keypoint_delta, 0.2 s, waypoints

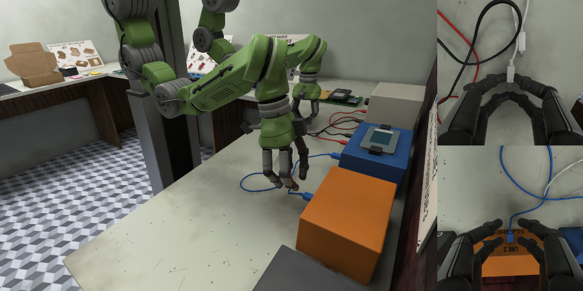R 134 317 407, 23 96 -15, 62 -3 79, 24, tips 18 -20 146, 18 21 147, -18 20 147, -18 -20 147. L 295 366 813, 0 100 0, -85 0 53, 5, tips 18 10 146, 18 -11 146, -18 -5 145, -18 5 145. Base. Camera 1244, -3 48 87, 100 7 0

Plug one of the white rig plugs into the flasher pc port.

R500500500497500497502500504t500500500i500500500m500500500 L492479507503499497495499502t500472482i500540472m500536472r500464472 B500500500
